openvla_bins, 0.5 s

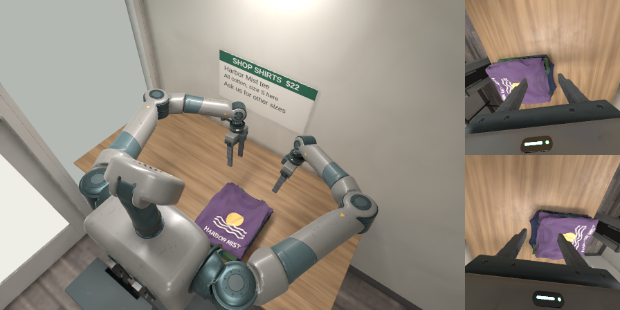R 216 133 1247, -27 67 69, -55 48 -68, 83. L 13 19 1328, -4 80 60, 55 -48 68, 82. Base. Camera 1319, 4 -63 -78

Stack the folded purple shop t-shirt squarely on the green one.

108 128 64 139 134 124 199 100 123 67 139 134 123 197 128 128 128
